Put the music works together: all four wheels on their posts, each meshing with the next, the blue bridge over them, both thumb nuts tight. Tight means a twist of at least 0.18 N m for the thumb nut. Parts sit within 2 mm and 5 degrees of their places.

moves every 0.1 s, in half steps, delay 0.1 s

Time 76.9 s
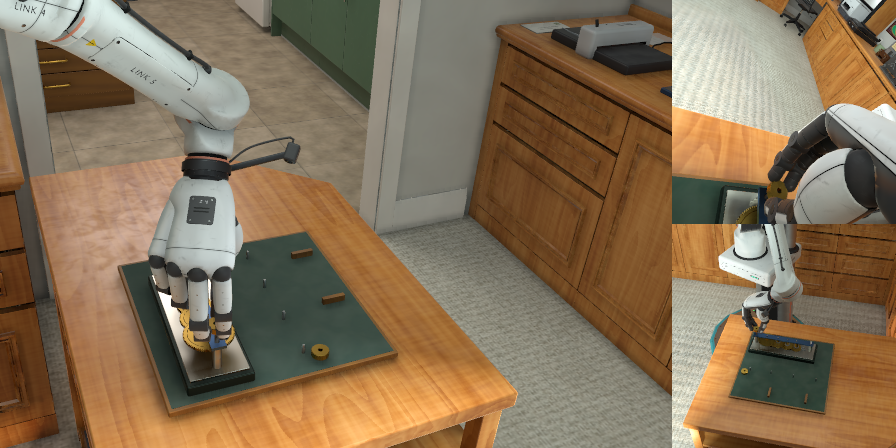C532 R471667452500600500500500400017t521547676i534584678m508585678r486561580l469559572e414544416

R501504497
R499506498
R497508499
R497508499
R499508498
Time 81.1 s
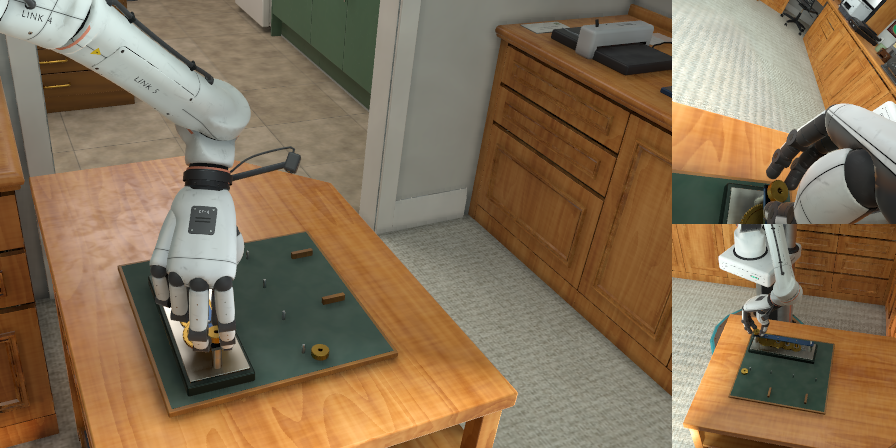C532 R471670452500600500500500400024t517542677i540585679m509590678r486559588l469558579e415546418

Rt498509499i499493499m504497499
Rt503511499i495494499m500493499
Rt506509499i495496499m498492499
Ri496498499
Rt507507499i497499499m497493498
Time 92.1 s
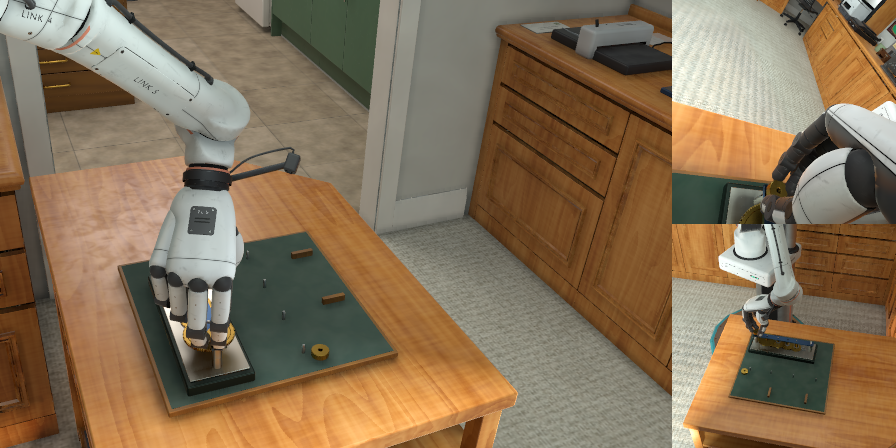C532 R471670452500600500500500400016t527547677i527589678m504580678r486559588l469558579e415546418

Rt503497500i501504500m496502500
R499500498t500497499i503502499m497503499
Rt493496500i508498500m503507500
Rt485498500i513493500m510510500
Rt482501500i513489500m514510500
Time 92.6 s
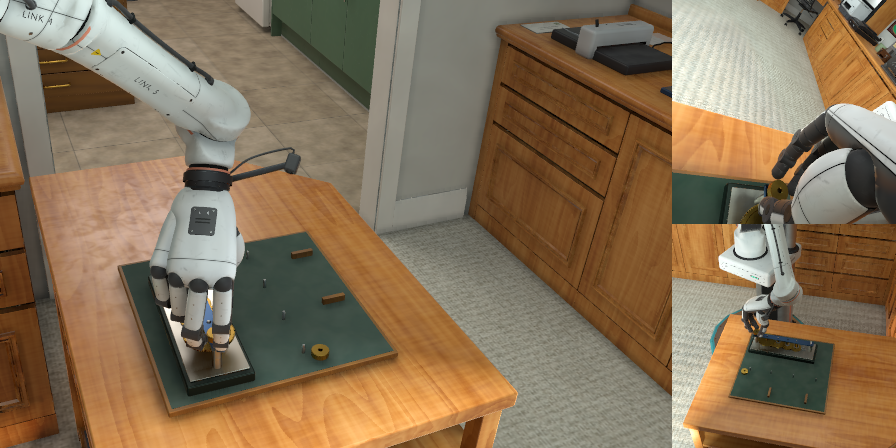C532 R471671452500600500500500400023t526543677i533591678m502585678r486559588l469558579e416546418

Rt486504500i508489500m512506500
Rt495507499i501492499m507499499
Rt502510499i496493499m502494499
Rt505511498i494494498m499492499
Rt506508499i496497499m498493499
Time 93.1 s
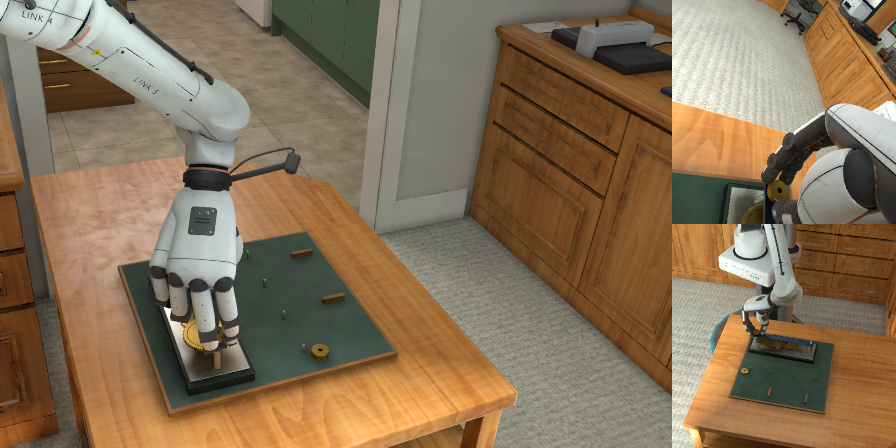C532 R471671452500600500500500400013t511549677i541577678m516589677r486559588l469558579e416546418

Rt507507499i496498499
Rt508507498i496499499m497494498
Rt509508498i495500499m495493498
Rt510508497i494500498m494492498
Rt510509497i493500498m493491498
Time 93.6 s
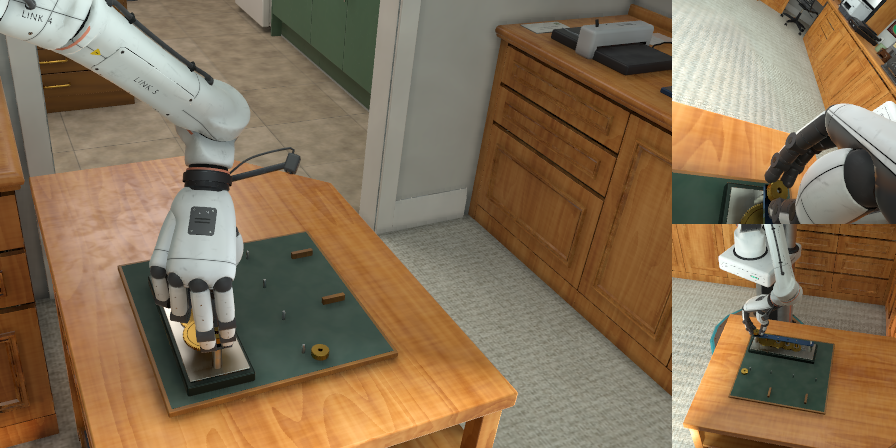C532 R471671452500600500500500400016t516547677i537582678m512587678r486559588l469558579e416546418

Rt510510497i493499498m494490498
Rt508510498i493498499m496490499
Rt506511498
Rt504500500i497502500m497498500
Rt504497500i500504500m496501500
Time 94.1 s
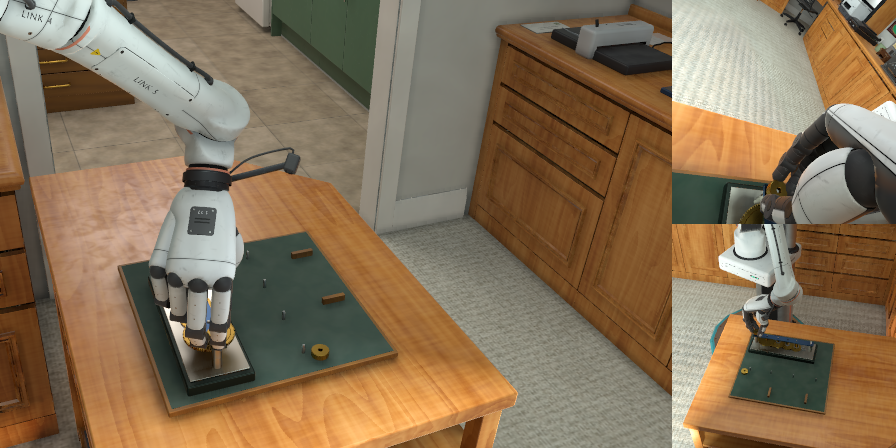C532 R471671452500600500500500400015t528547677i527588678m504579678r486559588l469558579e416546418

Rt502496500i502504500m496502500
Rt496496500i506501500m500506500
Rt487497500i511495500m507510500
Rt482500500i513490500m513511500
Rt483502500i510489500m514508500
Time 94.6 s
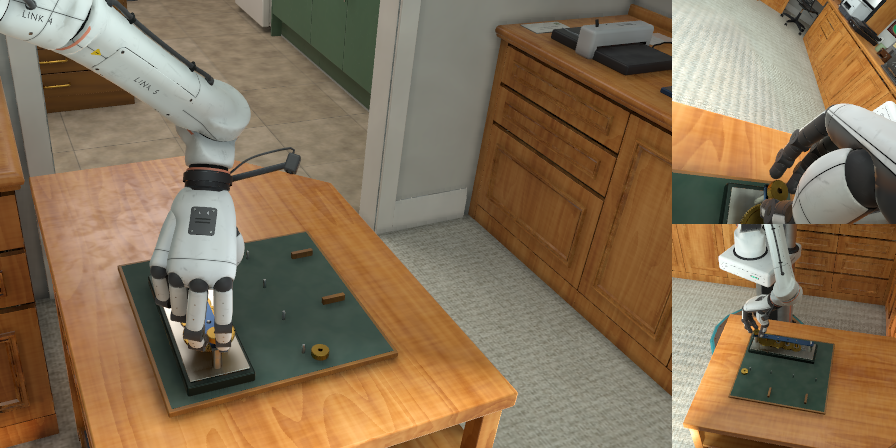C532 R471671452500600500500500400024t522542677i536589679m505587678r486559588l469558579e416546418

Rt492506499i504491499m509502499
Rt500509499i498493499m503496499
Rt505512498i495493498m499492499
Rt506509499i495496499m498492499
Rt506507499i497498499
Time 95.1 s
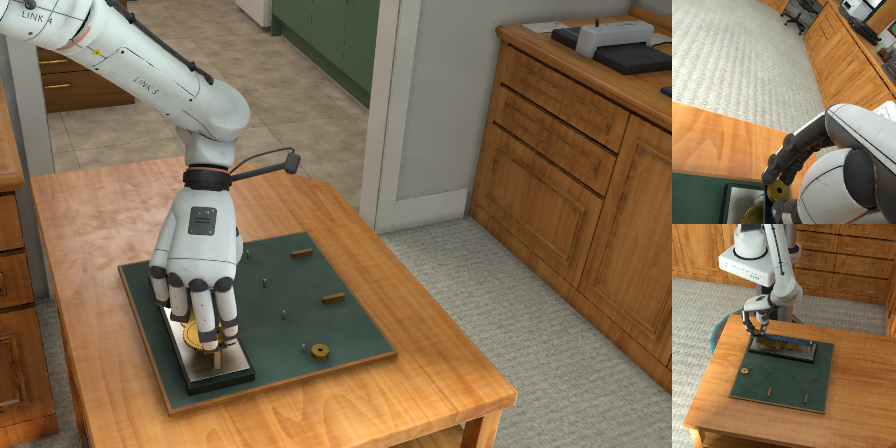C532 R471671452500600500500500400013t511549677i540577678m516589678r486559588l469558579e416546418

Rt507507498i496499499m498493498
Rt509507498i496501499m496493498
Rt510507498i494501499m494492498
Rt511508498i493501498m493491498
Rt511509497i493500498m494490498
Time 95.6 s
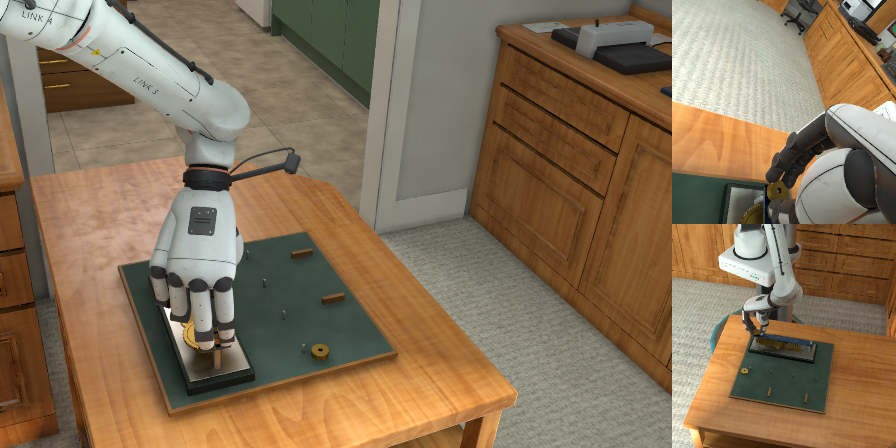C532 R471671452500600500500500400017t517547677i535583678m511587678r486559588l469558579e416546418

Rt510511497i493499498m495489498
Rt507511497m497490498
Rt504502500i497502500m497495500
Rt503499500i499503500m496499500
Rt503497500i501505500m496501500
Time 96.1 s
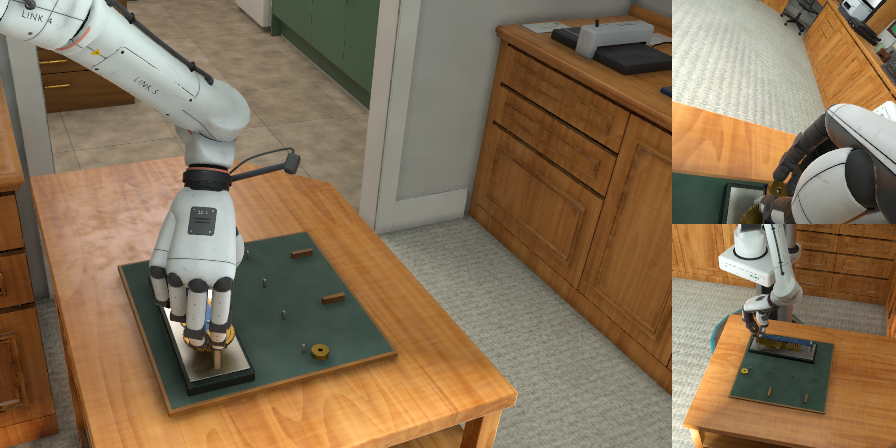C532 R471671452500600500500500400017t528546677i527589678m503580678r486559588l469558579e416546418

Rt499497500i504502500m498503500
Rt491496500i510498500m505508500
Rt483499500i513491500m511511500
Rt482502500i512488500m515510500
Rt488505500i506490500m511504500
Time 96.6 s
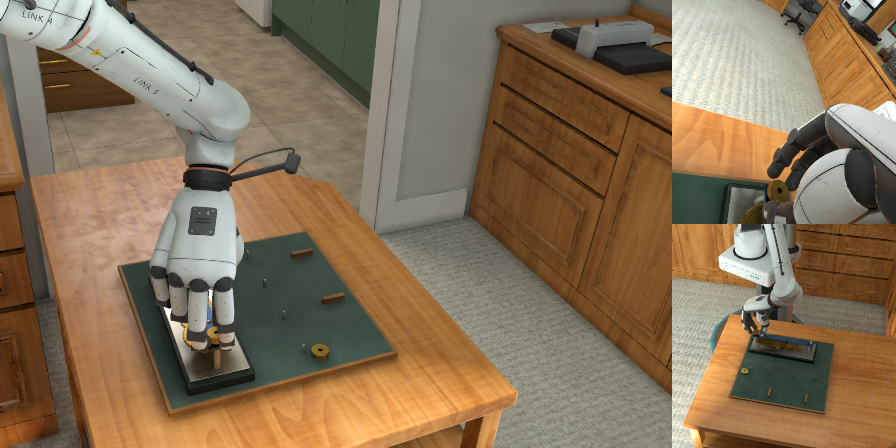C532 R471671452500600500500500400024t518542677i539586678m508590678r486559588l469558579e416546418

Rt497508499i500492499m506498499
Rt503511499i495494499m501493499
Rt505511498i494494499m499492499
Rt506508498i496497499m498493498
Rt507508498i497498499m498493498
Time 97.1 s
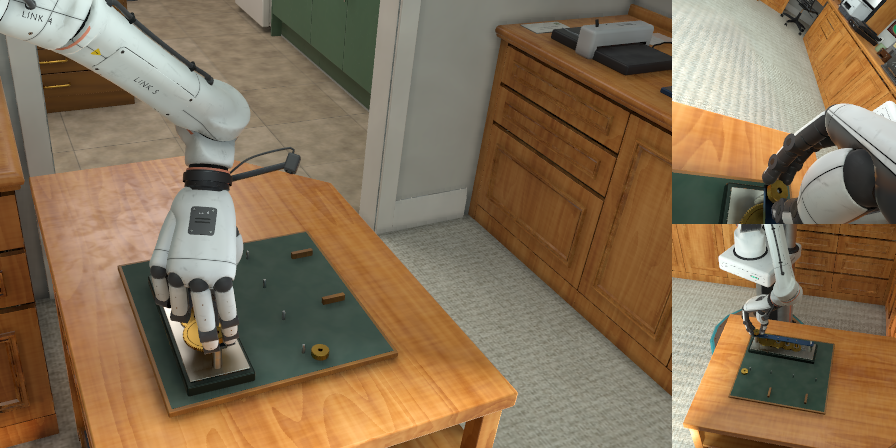C532 R471671452500600500500500400014t511548677i539577678m516589678r486559588l469558579e416546418

Rt509508498i496500499m496492498
Rt510508498i495501499m494492498
Rt511509498i494501498m493491498
Rt511510497i493500498m493490498
Rt510511497i493498498m495490498
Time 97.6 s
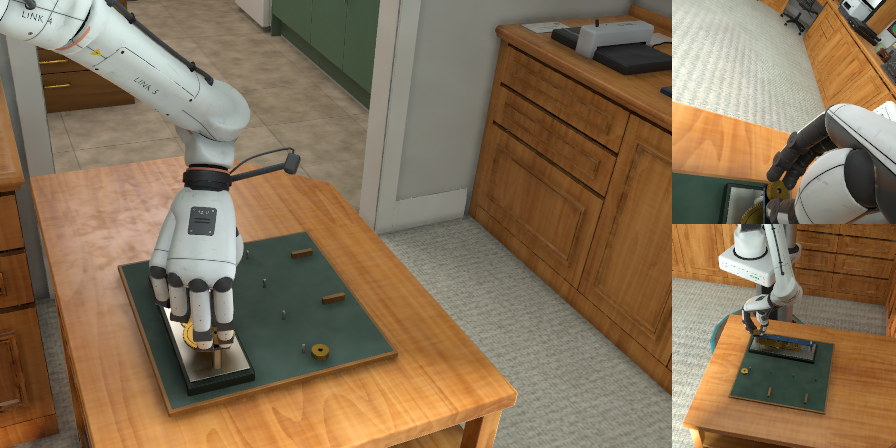C532 R471671452500600500500500400017t519546677i534585678m510585678r486559588l469558579e416546418

Rt508511497i493497498m496491498
Rm498492498
Rt504500499i498502499m497499500
Rt503496500i501504500m496502501
Rt501496500i503503500m496504501
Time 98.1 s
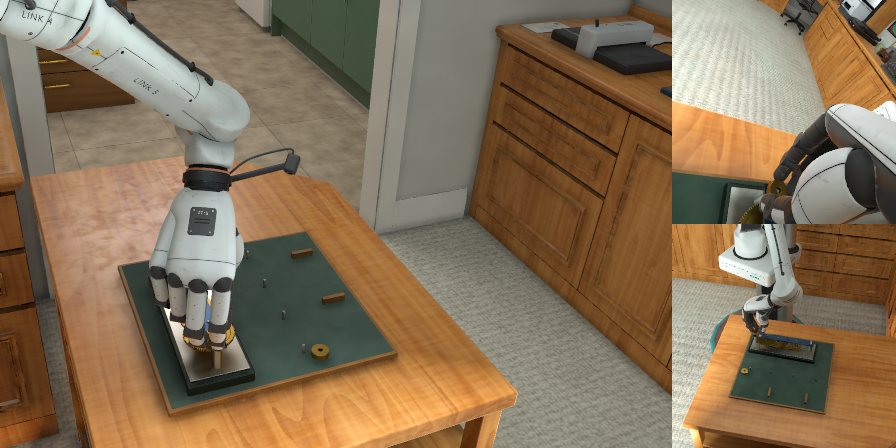C532 R471671452500600500500500400016t529547677i526590678m503578677r486559588l469558579e416546418

Rt494495500i507500500m501507500
Rt486497500i512494500m509510500
Rt482501500i513489500m514511500
Rt485504500i509489500m513507500
Rt493507499i502491499m507501499
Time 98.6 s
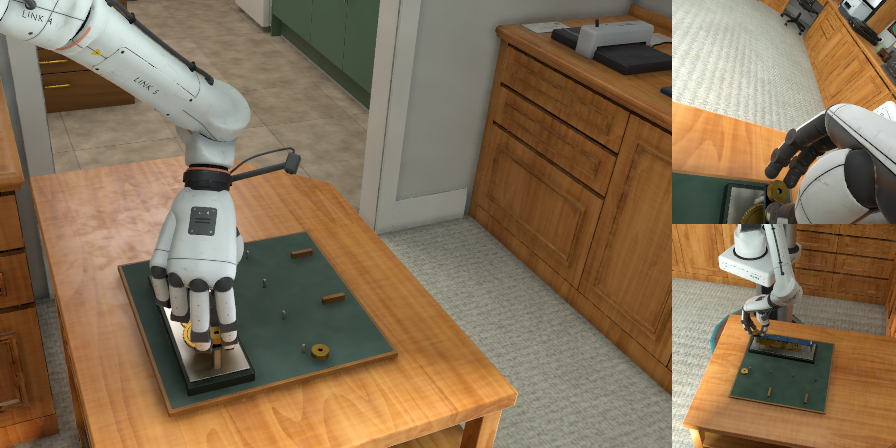C532 R471671452500600500500500400024t514543677i542584678m511591678r486559588l469558579e416546418

Rt501510499i497493499m502495499
Rt505511499i494494499m499492499
Rt506508500i496497500m499492499
R499500498t507507499
Rt508507498i497499499m497493498
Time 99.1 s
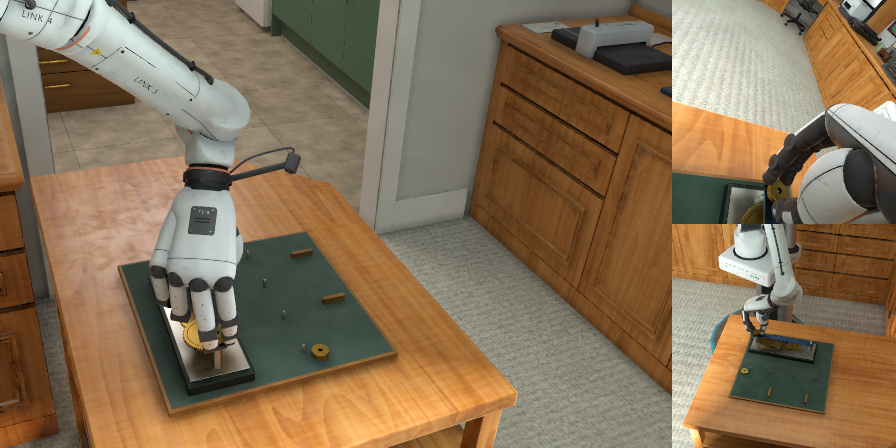C532 R471670452500600500500500400012t511549677i539577678m516588678r486559588l469558579e415546418

Rt509507498i495501499m495493498
Rt510507498i494501498m493492498
Rt511508497i493501498m493491498
Rt511509497i493500498m494490498
Rt510510497i493498498m496490498
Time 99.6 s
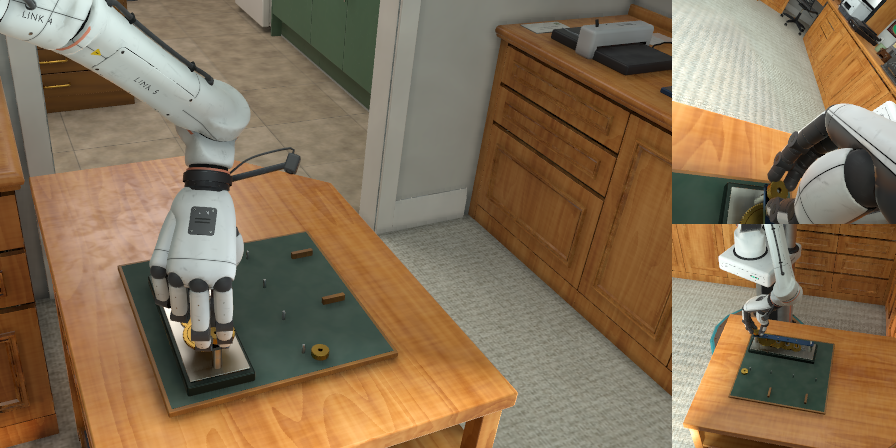C532 R471671452500600500500500400017t520547677i533585678m508584678r486559588l469558579e416546418

Ri494497499m498491499
Rt505501500i497502500m498497500
Rt504498500i500504500m496500500
Rt503497500i501505500m496501500
Rt497496500i505502500m499505500
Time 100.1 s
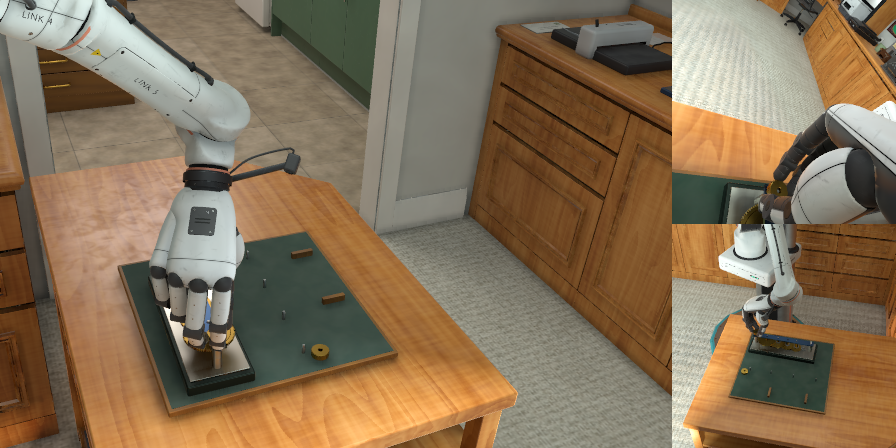C532 R471671452500600500500500400018t530546677i527590678m501580678r486559588l469558579e416546418

Rt489496500i510496500m506509500
Rt482499500i514490500m512511500
Rt482502500i511488500m514509500
Rt490505500i505490500m510503500
Rt498509499i499493499m504497499
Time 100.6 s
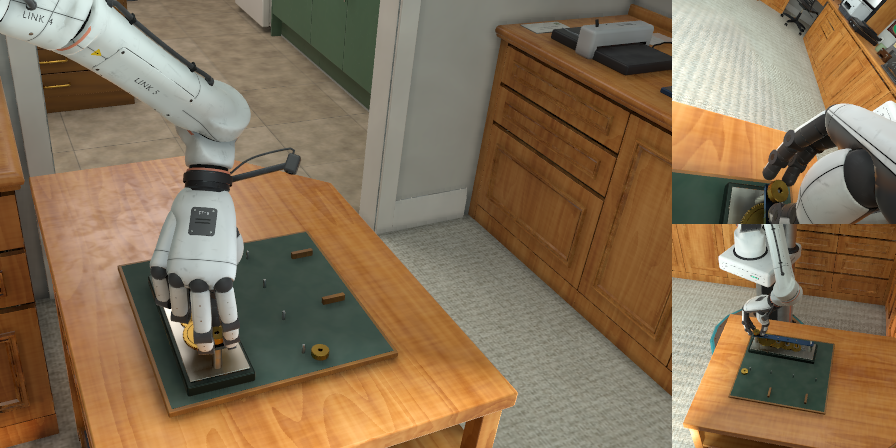C532 R471671452500600500500500400022t511544677i543581678m514592678r486559588l469558579e416546418

Rt504511499i495494499m500492499
Rt506509499i495496499m499492499
Rt506508499i496498499m499493498
Rt507507498i497499499m497493498
Rt508507498i496500499m496492498
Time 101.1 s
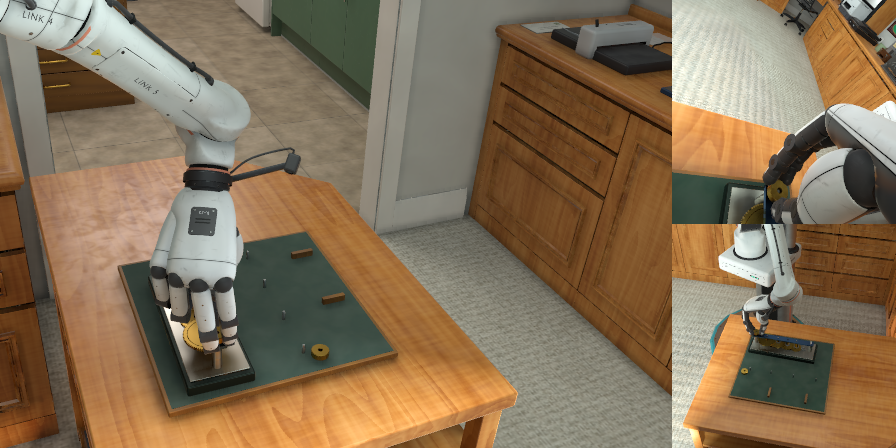C532 R471671452500600500500500400013t512549677i539577678m516589678r486559588l469558579e416546418

Rt510507498i495501499m494491498
Rt511508498i494501499m493490498
Rt511509497i493500498m493489497
Rt510511497i493499498m495489498
Rt508511497i494498498m497489498
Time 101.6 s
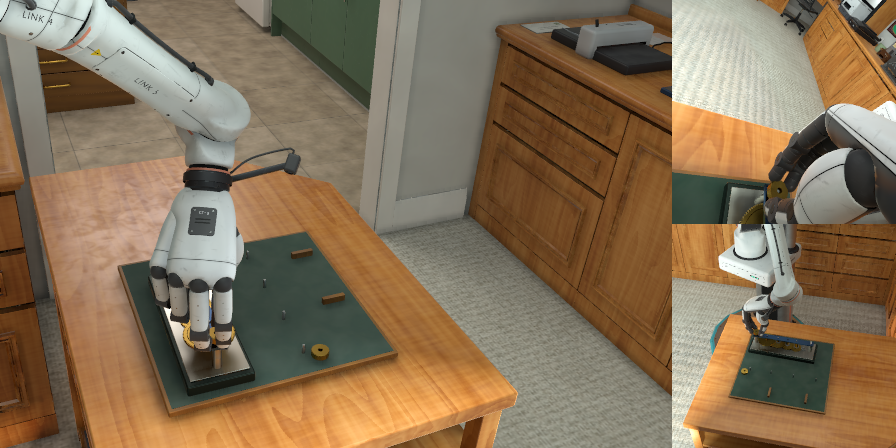C532 R471671452500600500500500400018t522546677i531586678m507584678r486559588l469558579e416546418

Rt505502500i496501500m497495500
Rt504500500i499502500m496499500
Rt503497500i501504500m496502500
Rt501497499i503502499m498503499
Rt493496499i508498499m503507499
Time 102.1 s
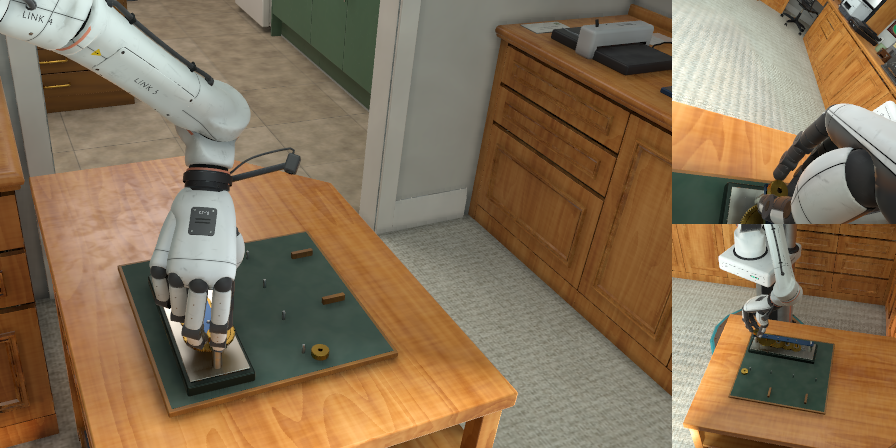C532 R471671452500600500500500400020t530545677i527591678m501580678r486559588l469558579e416546418

Rt485498500i513493500m510510500
Rt481501500i513489500m514510500
Rt486504500i508489500m512506500
Rt495507499i501491499m506499499
Rt502510499i496493499m501494499
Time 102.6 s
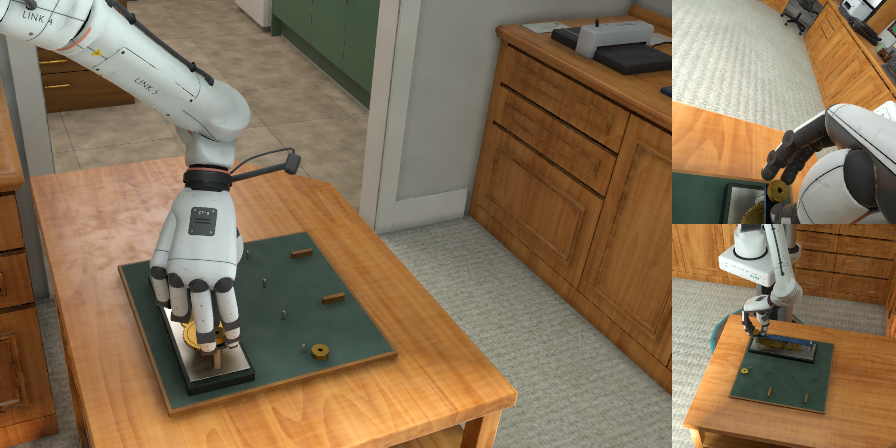C532 R471671452500600500500500400020t510545677i543580678m515592677r486559588l469558579e416546418

Rt505511499i494494499m499492499
Rt506508499i496498499m499493499
Rt507508499i496499499
Rt508507498i496500499m497493498
Rt509507498i495500499m495492498
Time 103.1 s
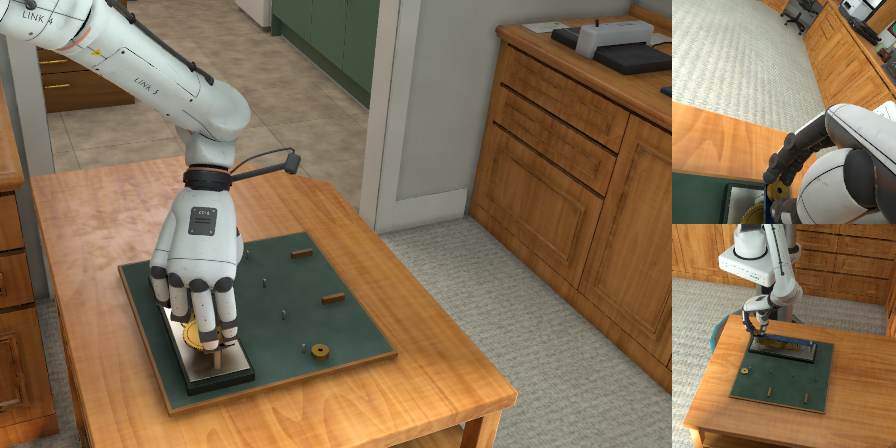C532 R471671452500600500500500400014t513548677i539579678m516588678r486559588l469558579e416546418

Rt510508497i494500498m493491498
Rt510509497i493500498m493491498
Rt509510497i492499498m494490498
Rt508510498i493498499m496491499
Rt506510498i495496499m498491499
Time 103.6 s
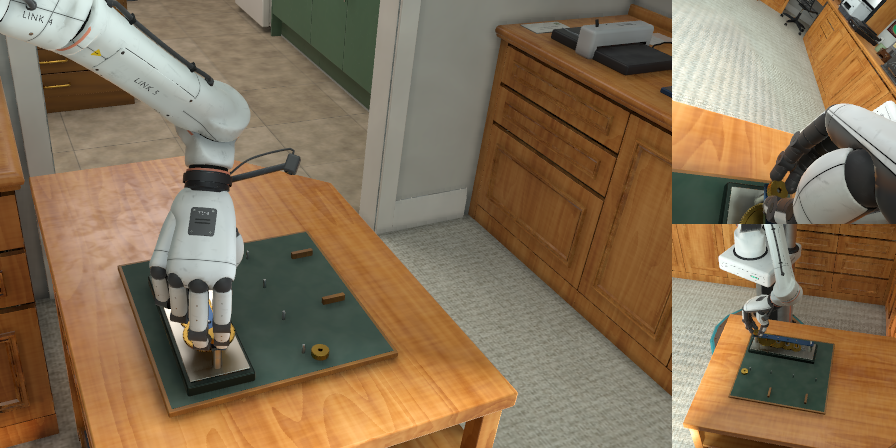C532 R471671452500600500500500400016t524547677i530587678m506582677r486559588l469558579e416546418

Rt504500500i498502500m497498500
Rt503497500i500504500m496501500
Rt502496500i502504500m496503500
Rt496495500i506501500m500506500
Rt488497500i511495500m507510500
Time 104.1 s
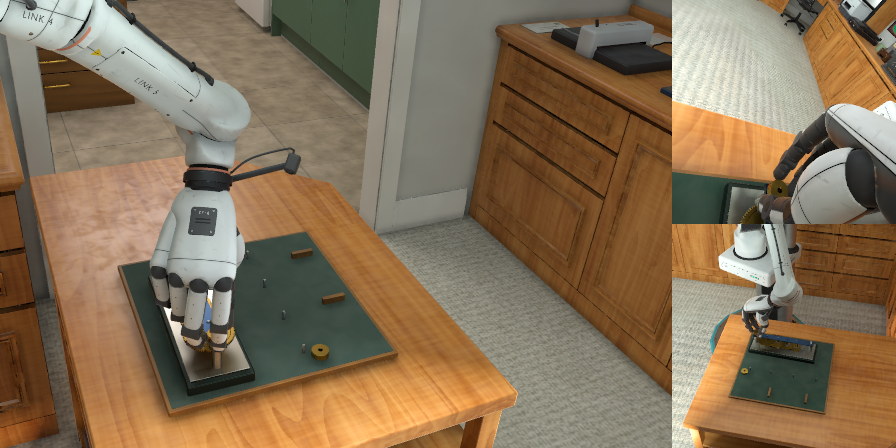C532 R471671452500600500500500400021t530545677i528592678m500581678r486559588l469558579e416546418

Rt482500500i514490500m513511500
Rt483502499i510489499m514508500
Rt491506499i504491499m509502500
Rt500509499i497493499m503496499
Rt504512499i495493499m500492499
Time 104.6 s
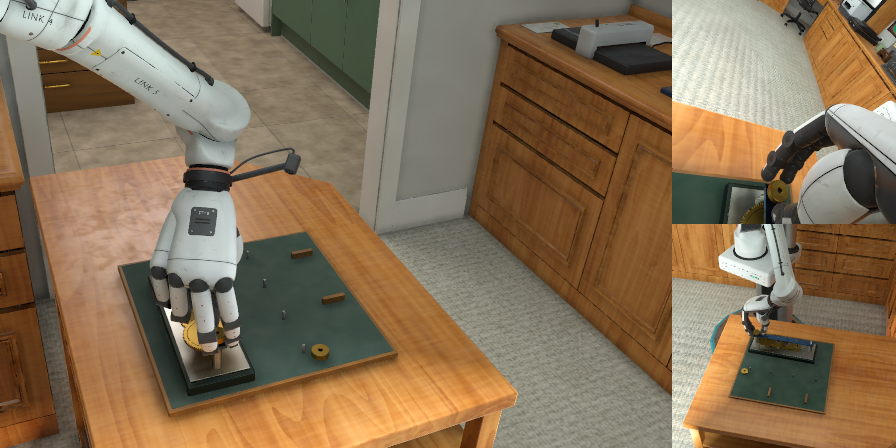C532 R471671452500600500500500400018t509546676i543579678m516592678r486559588l469558579e416546418

Rt506509499i495496499m499492498
Rt506507499i497498499
Rt507507499i497499499m497493498
Rt509507498i496500499m495492498
Rt511507498i494501499m493491498
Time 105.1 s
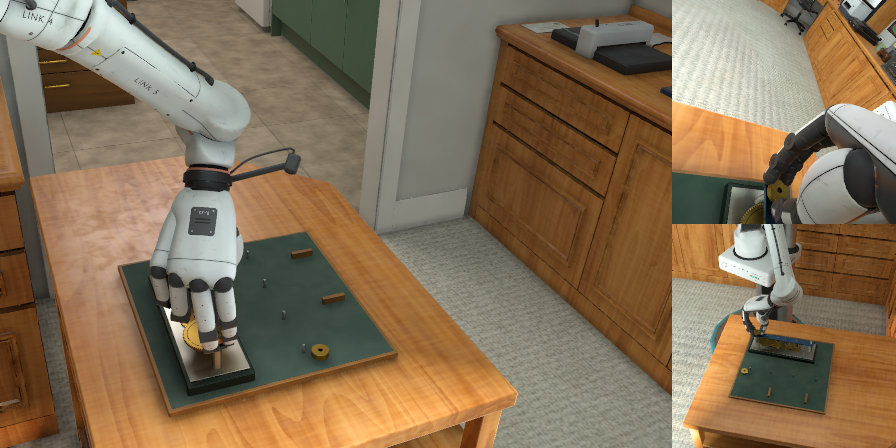C532 R471671452500600500500500400014t512549677i538578678m515589678r486559588l469558579e416546418

Rt512508498i493501499m493490498
Rt511509497i493500498m494489498
Rt509510497i493499498m496489498
Rt507511497i494497498m497489498
Rt505502500i497502500m497495500
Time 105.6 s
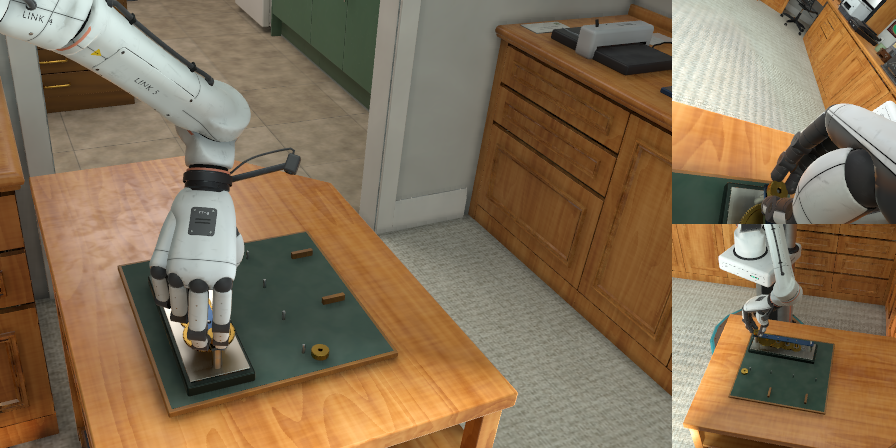C532 R471671452500600500500500400017t526546677i529587678m505582678r486559588l469558579e416546418

Rt503499500i500503500m496499500
Rt502497500i501504500m496501500
Rt499497499i504502499m498504499
Rt491496500i509498500m505508500
Rt484499500i513492500m511511500
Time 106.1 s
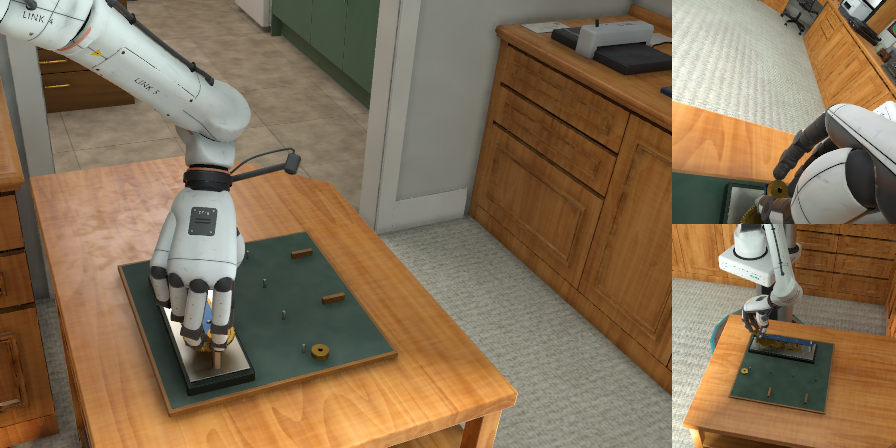C532 R471671452500600500500500400022t529544677i529592677m500582678r486559588l469558579e416546418

Rt482502500i512488500m515510500
Rt488505500i507489500m511504500
Rt496508499i500492499m506498499
Rt503511499i495494499m500493499
Rt505511499i494495499m499492499
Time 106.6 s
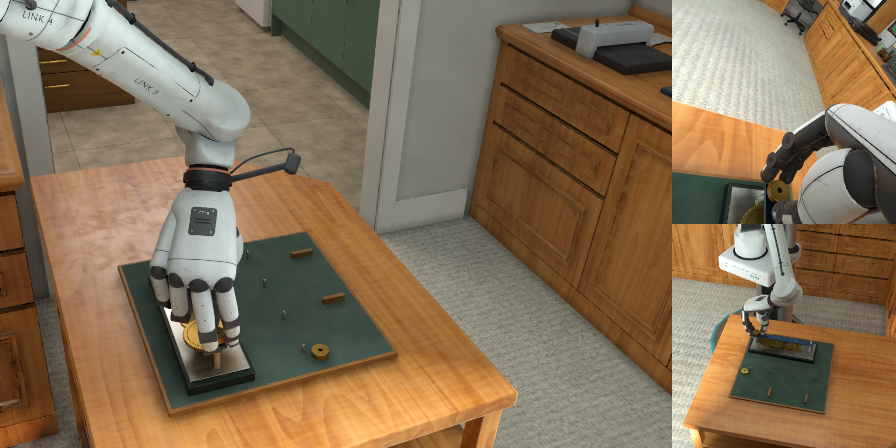C532 R471671452500600500500500400015t510548677i542577677m517591678r486559588l469558579e416546418

Rt506508499i496497500m498493499
Rt507507498i497498499m498493498
Rt509507498i496499499m496492498
Rt510508497i495500498m494492497
Rt511509498i493501498m493491498
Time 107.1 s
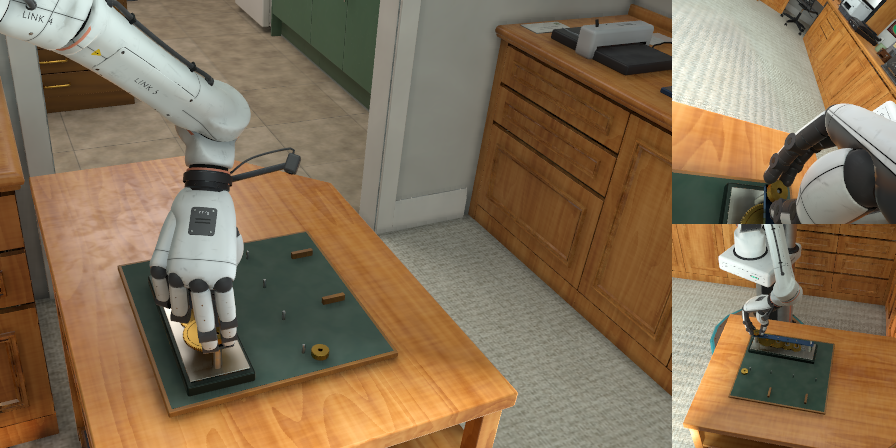C532 R471671452500600500500500400016t514547677i538580678m514588678r486559588l469558579e416546418

Rt511510497i493500498m494490498
Rt509510497i492498498m495490498
Rt507511497i494497498m496491498
Rt505510497i495496498m498492498
Rt504499500i498502500m497499500
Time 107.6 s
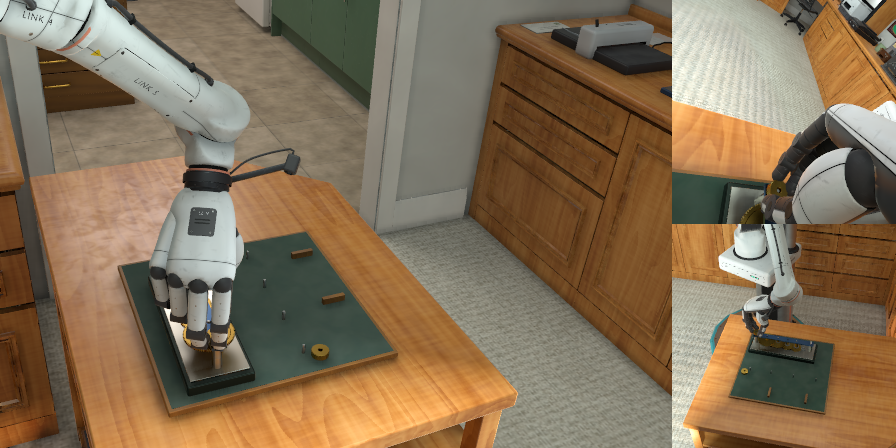C532 R471671452500600500500500400015t527548677i528588678m504579677r486559588l469558579e416546418

Rt503496500i500504500m496502501
Rt501496500i503504500m496503500
Rt494495500i508500500m501507500
Rt486498500i512494500m509510500
Rt481501500i513489500m514511500
